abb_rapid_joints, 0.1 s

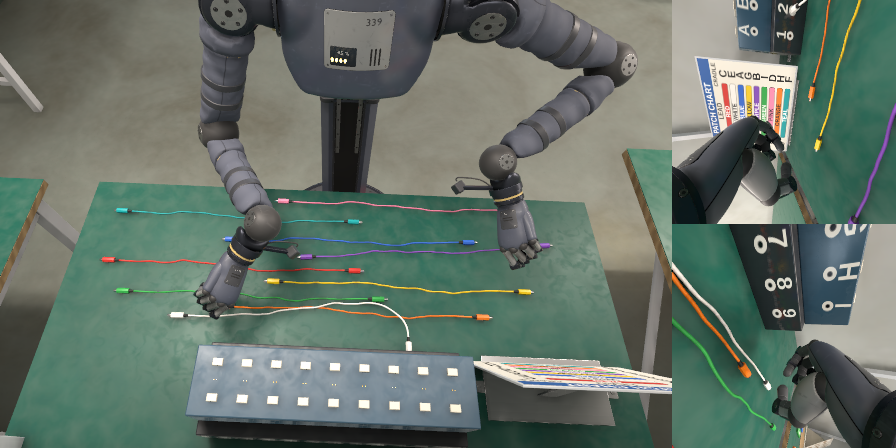R joints 4 17 -24 107 -34 -83 11, 484 -301 870, -2 -69 -72, 100 -2 0, 5, tips 17 32 106, 18 62 108, 6 43 74, -10 40 66, -21 39 60. L joints -10 69 -35 132 -15 -74 39, 384 388 910, 19 67 -72, -96 28 0, 9, tips 18 -30 106, 18 -65 108, 6 -43 74, -10 -40 66, -22 -39 60. Torso joints 786. Base. Camera 791 -37 1760, -49 1 -87, -2 100 2
T_ROB_R: MoveAbsJ [3.9,17.2,-24.1,107.0,-33.5,-83.3,11.1], vmax, fine, tool0;
T_ROB_R: g_MoveTo 5.4;
T_ROB_R: Set_thumb [17.4,32.2,106.2];
T_ROB_R: Set_index [17.9,61.8,107.5];
T_ROB_R: Set_middle [6.3,43.4,74.3];
T_ROB_R: Set_ring [-9.9,40.1,66.4];
T_ROB_R: Set_little [-21.5,39.3,59.8];
T_ROB_L: MoveAbsJ [-9.8,68.5,-35.3,132.0,-15.0,-73.9,39.0], vmax, fine, tool0;
T_ROB_L: g_MoveTo 9.5;
T_ROB_L: Set_thumb [17.7,-29.5,106.4];
T_ROB_L: Set_index [17.7,-64.7,107.9];
T_ROB_L: Set_middle [6.5,-43.4,73.7];
T_ROB_L: Set_ring [-9.6,-40.3,66.1];
T_ROB_L: Set_little [-21.6,-38.8,59.6];
Set_torso [786.3];
Set_base [0.0,0.0,0.0];

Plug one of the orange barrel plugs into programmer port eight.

T_ROB_R: MoveAbsJ [2.9,18.0,-22.0,106.1,-29.8,-80.6,11.9], vmax, fine, tool0;
T_ROB_R: g_MoveTo 2.1;
T_ROB_R: Set_thumb [17.3,34.4,106.1];
T_ROB_R: Set_index [17.7,58.7,107.5];
T_ROB_R: Set_middle [6.3,43.5,74.0];
T_ROB_R: Set_ring [-9.9,40.1,65.9];
T_ROB_R: Set_little [-21.2,38.8,59.6];
T_ROB_L: MoveAbsJ [-9.8,68.5,-35.3,132.0,-14.9,-73.9,38.9], vmax, fine, tool0;
T_ROB_L: g_MoveTo 9.9;
T_ROB_L: Set_thumb [17.6,-29.4,106.4];
T_ROB_L: Set_index [17.7,-64.6,107.9];
T_ROB_L: Set_middle [6.5,-43.6,73.2];
T_ROB_L: Set_ring [-9.6,-40.4,66.0];
T_ROB_L: Set_little [-21.5,-38.8,59.7];
Set_base [-0.1,0.0,0.0];
